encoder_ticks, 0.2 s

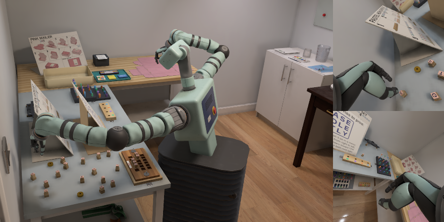R joints 91 132 -49 123 136 -82 48, 397 -399 304, 0 0 -100, 100 0 0, 10, tips 13 23 104, 13 55 105, 5 36 62. L joints 65 92 -44 70 -90 70 137, 595 522 140, 0 0 -100, -96 29 0, 10, tips 13 -23 105, 13 -56 106, 6 -36 62. Torso joints 139. Base. Camera -301 1506 970, 28 -85 -44, -94 -34 5
3079,3553,1489,3453,3593,1117,2593,10,13,23,104,13,55,105,5,36,62,2782,3092,1543,2845,1024,2839,3608,10,13,-23,105,13,-56,106,6,-36,62,139,0,0,2048

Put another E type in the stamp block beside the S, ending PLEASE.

3079,3552,1489,3453,3593,1116,2593,11,13,23,104,12,55,105,5,36,62,2778,3034,1534,2763,1024,2821,3560,11,13,-23,105,13,-55,106,6,-36,62,139,0,0,2048
